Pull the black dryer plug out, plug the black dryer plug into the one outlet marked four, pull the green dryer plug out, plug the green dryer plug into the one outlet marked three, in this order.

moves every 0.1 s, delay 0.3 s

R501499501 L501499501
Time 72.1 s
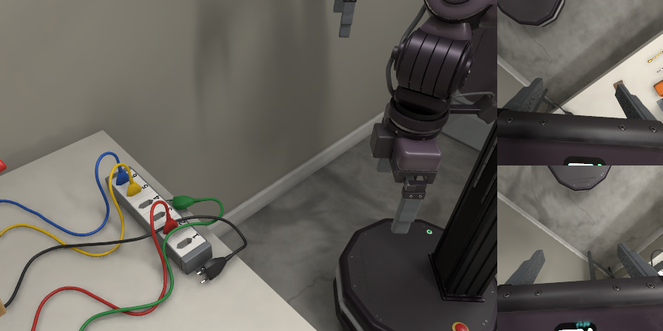C542 R547597472500600500494500400110e595511534 L550614361500600500494500400110e621535341

hold
L500500501500502501500
L497502501500504502500
L494503501500507503500
L491504501500510504500e496509494
L487506502500513505500e495512492
L484507502500515507500e495514492
L482508503500517508500e496516491
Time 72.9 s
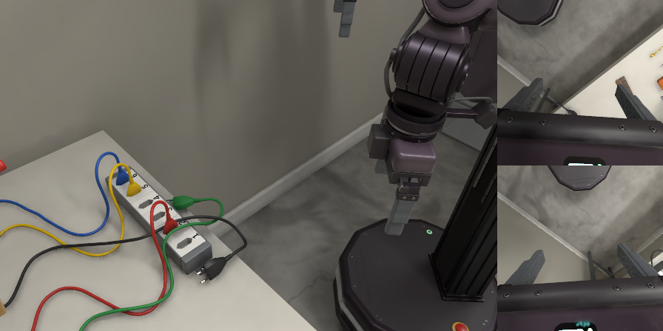C542 R547597472500600500494500400110e595511534 L548615361498600500488500401110e620536340

L479509504500519509500e495519490
L477509504499521511500e495522490
L474509505497522512500e493523490
L472509507496523513500e492525491
L470510508495524514500e492528491
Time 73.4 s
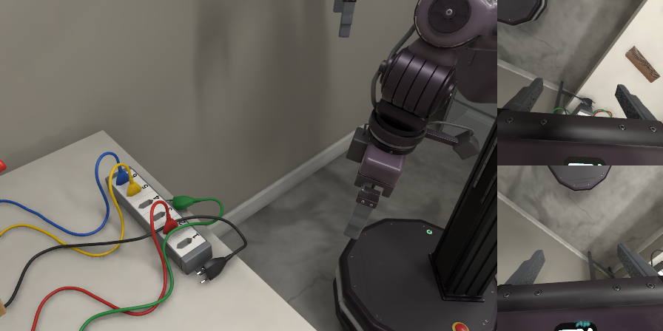C542 R547597472500600500494500400110e595511534 L538620362485599504459497409110e618544335

L469509508494524515500e491531492
L468508509492524516500e491532493
L467507510491523517500e491533495
L467506510489522517500e491536496
L468505511487521517500e489539498
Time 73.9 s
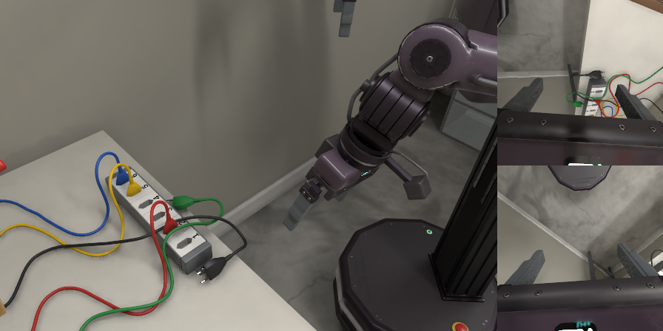C542 R547597472500600500494500400110e595511534 L521625366464593508426476437110e614559330

L468504511486519517500e490540500
L470504510484517516500e490538502
L472504509482516515500e490540505
L474503509482514514500e490541508
L477504509481512512500e490539510
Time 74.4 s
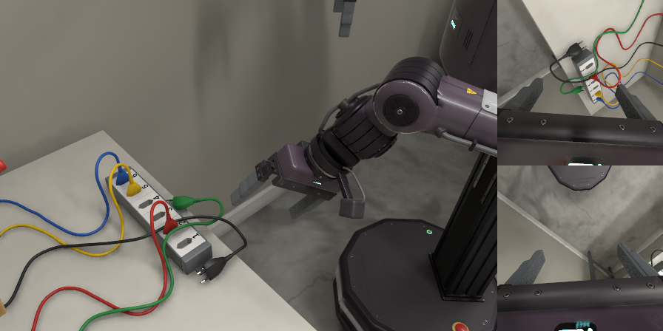C542 R547597472500600500494500400110e595511534 L503629371440579510421442479110e609579329

R502500501 L480505509480510510500e489538513
L483505509480508508500e489537515
L486506508480507506500e490535517
L488507508480506503500e490534518
L491509508480505501500e490532520
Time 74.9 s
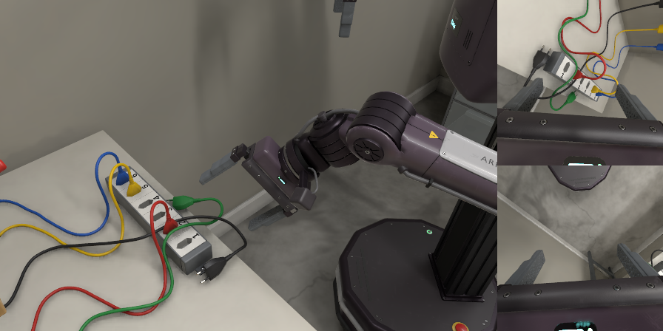C542 R547597471500600500494500400110e595511534 L488632376424565502437426522110e604600334

L495510508481504499500e492530521
L499512505481502496500e493529522
L503515502482500494500e495526522
L508518500484499492500e497523521
L511519499485499489500e497521520
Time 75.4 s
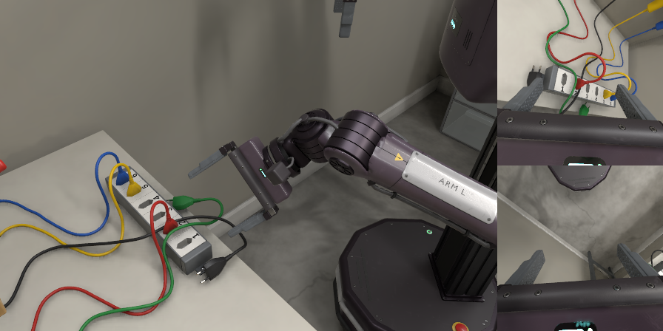C542 R547597472500600500494500400110e595511534 L482637380420560489445436553110e599618344

L513518500486500488500e498519521
L515517502488500488500e499516519
L516516503490500488500e499514518
L515514504492501488500e499512517
L514513504494501489500e499509515
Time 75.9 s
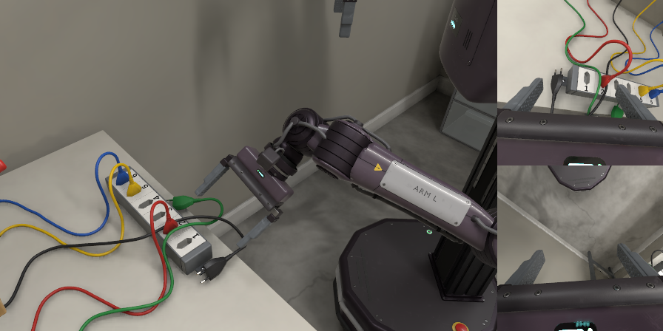C542 R547597471500600500494500400110e595511534 L485648380432566468436468570110e598631356

L513511504495501490500e498507512
L511509504496501492500e498506510
L509506504497500494500e498505508
L507503503498500495500e499503506
Le499501503
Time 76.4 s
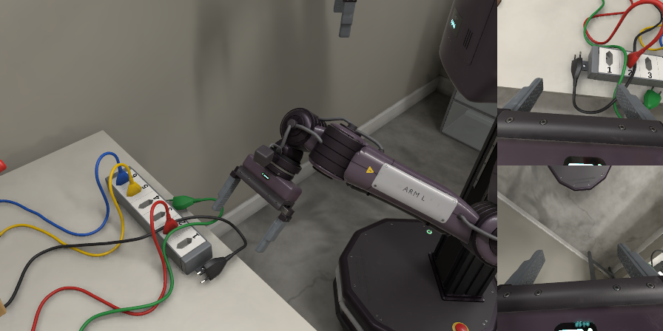C542 R547597472500600500494500400110e595511534 L492655381445573460433491574110e598637364

L502499501
hold
hold
hold
hold
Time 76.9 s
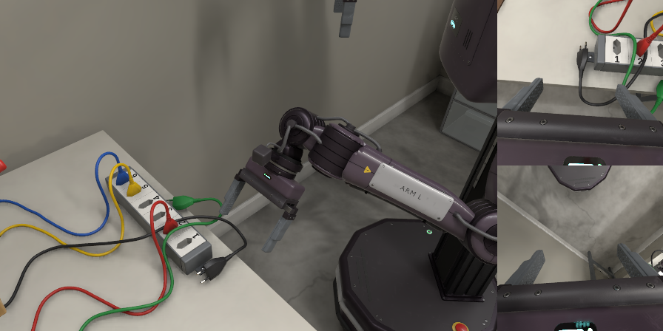C542 R547597472500600500494500400110e595511534 L496658382452576457433500575110e598639367

hold
L501498502
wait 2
L499501499500500499460
L497503497501500497460
L495504497501500497460
L495504497500500497500
L496504497501500497460
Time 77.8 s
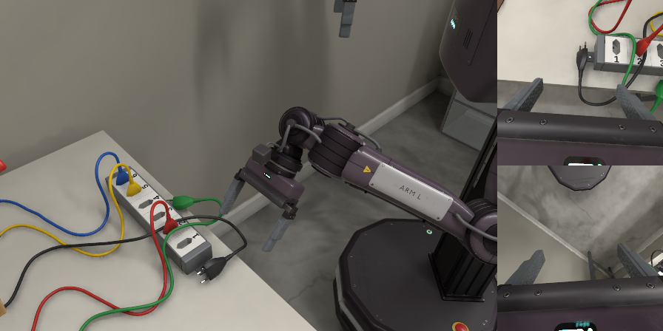C542 R547597472500600500494500400110e595511534 L496658383452577457433500575110e598639367

L496503496501500497460
L495504496501500498460
L495504497501500498460
L496504497500500498460
L496504496500500498471
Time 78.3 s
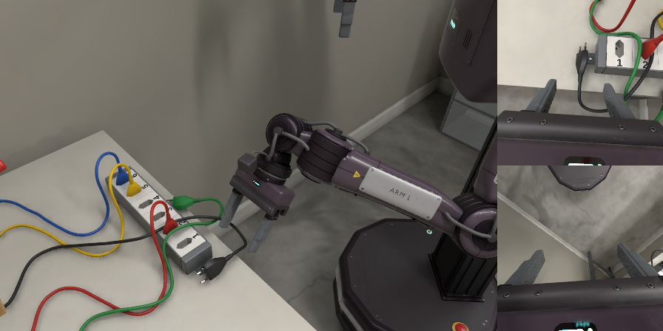C542 R547597472500600500494500400110e595511534 L492661380457580459433503575070e595640372

L496506496
L496507496
L497508496500500500500
L497508496
L497507496
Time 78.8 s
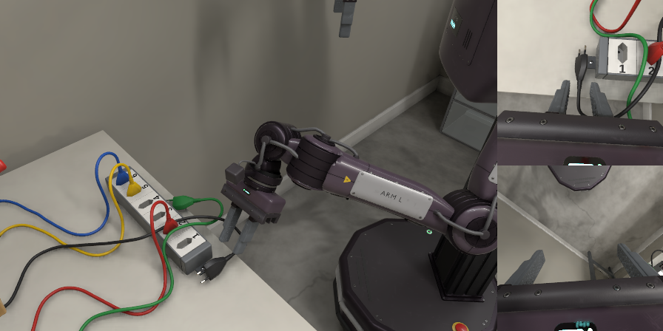C542 R547597472500600500494500400110e595511534 L489664378461582459434505575030e592640373

L497507496
L497507497
L497507497
hold
L501500500
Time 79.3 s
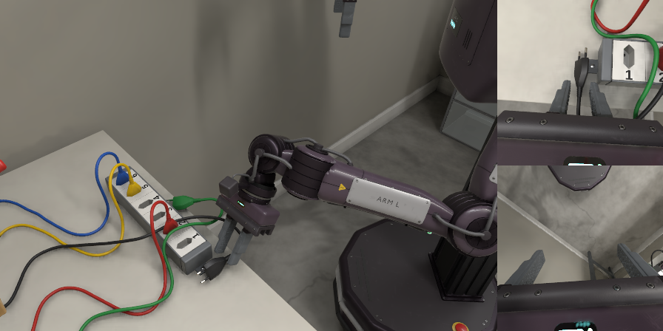C542 R547597471500600500494500400110e595511534 L487669375461583459434505575028e592638370

hold
hold
L501499501500500500472
hold
hold
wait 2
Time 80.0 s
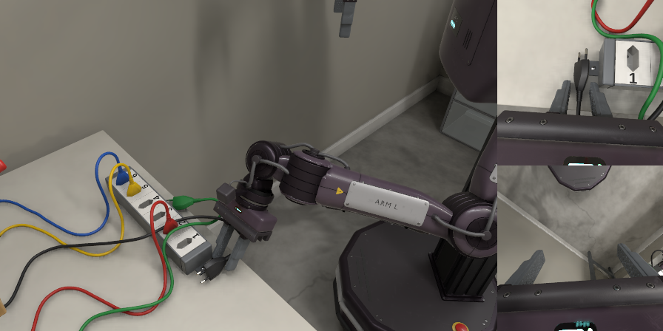C542 R547597472500600500494500400110e595511534 L486672374461583459434505575028e591637369

hold
L501496501
L501485501
L501473501
L501470501
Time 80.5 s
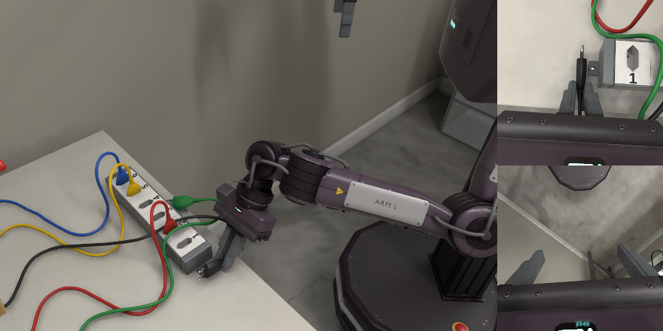C542 R547597472500600500494500400110e595511534 L486672374461583459434505575012e591637369

L501475501
L501485501
hold
hold
L501499500
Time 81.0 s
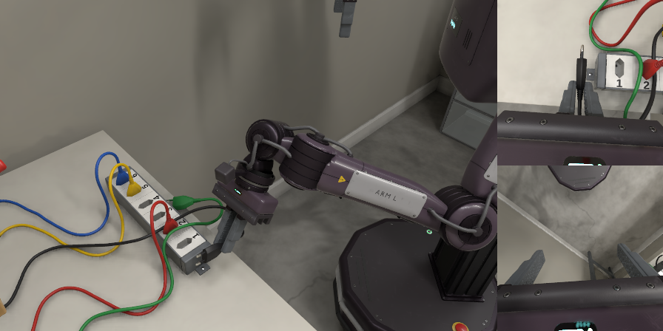C542 R547597472500600500494500400110e595511534 L486659374461583460434505575012e589639374

L501498501
L500494503503497503500
L499491505505494505500
L499489507507491507500
L499488507509489510500
L499488507510489510500
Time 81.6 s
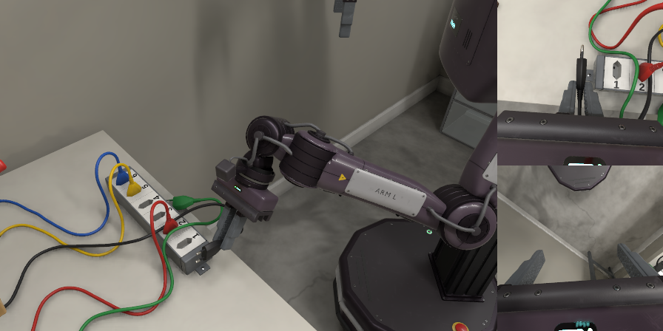C542 R547597471500600500494500400110e595511534 L485658375460583461431501573012e589639375

L499488508510489510500
L498488508510489510500
L497488508510488510500
L497488508510488510500
L497488508509489510500
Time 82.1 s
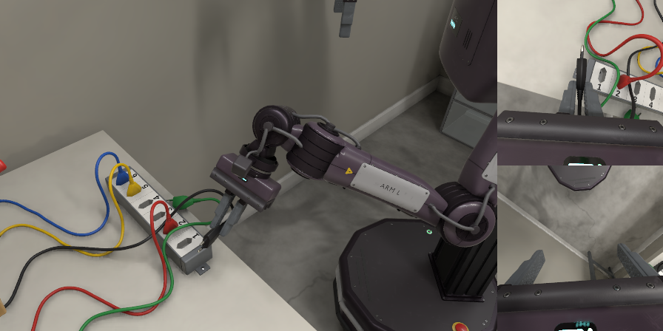C542 R547597472500600500494500400110e595511534 L484652379453582467420476555012e590641378

L497488509509489510500
L496488509510489510500
L495489509510488510500
L495489510510488510500
L494489510510489510500
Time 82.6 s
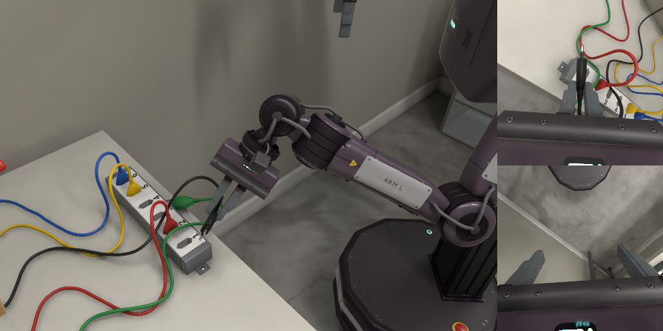C542 R547597472500600500494500400110e595511534 L482646383445578471417453530012e591642379

L494489511510489510500
L493489511510489510500
L492489510510489510500
L492490510509489510500
L492491511509488510500
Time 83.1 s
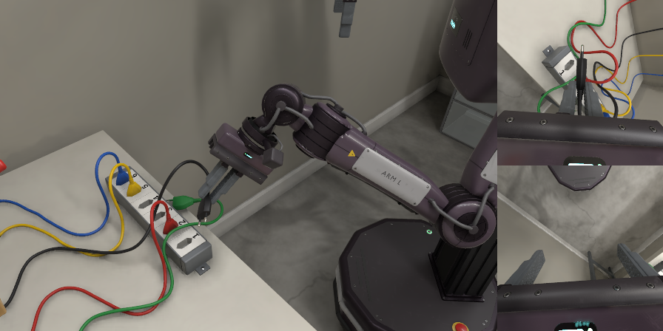C542 R547597472500600500494500400110e595511534 L478640388437573473424435500012e590640377

L491490511510488510500
L490490510510489510500
L489491510510489510500
L489491510510489510500
L489491509510489510500
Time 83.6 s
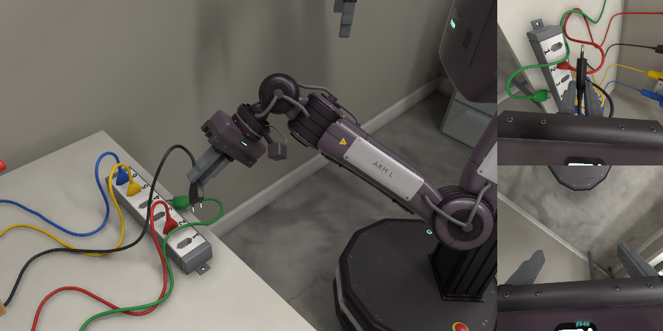C542 R547597472500600500494500400110e595511534 L473635394430566471441425471012e586636372

L488491508510489510500
L487491507510489510500
L487492508509489510500
L486492507509488510500
L486492506510488510500
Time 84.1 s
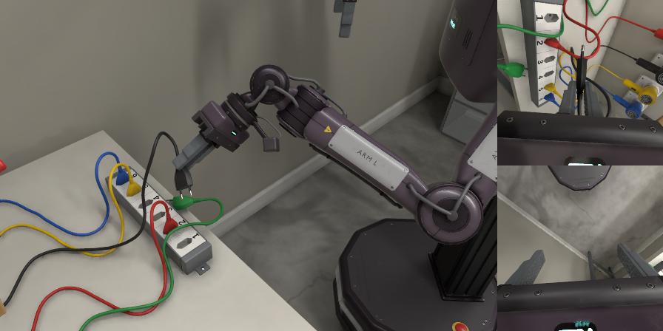C542 R547597472500600500494500400110e595511534 L466631398425558468465424445012e579630370

L486493506510489510500
L487495505510489510500
L487495504510489510500
L487496504510489510500
L488498504510489510500
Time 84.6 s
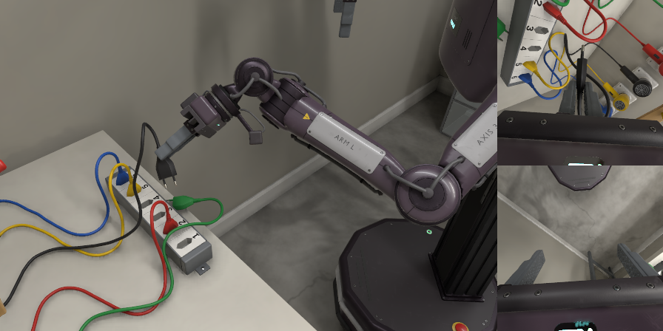C542 R547597472500600500494500400110e595511534 L457628402423551461493432427012e569623372

L489500503509489510500
L490501502509489509500
L491502502510489510500
L492504502510488510500
L494506502510488510500
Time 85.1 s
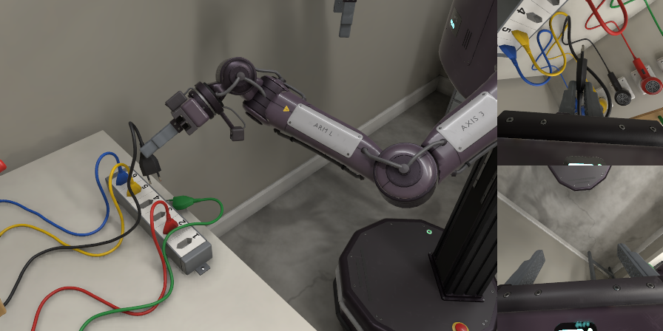C542 R547597472500600500494500400110e595511534 L450627403424544453522449417012e562619379

L496508502510489510500
L497510502510489510500
L498512501510489509500
L499514501509489509500
L500520501508490508500
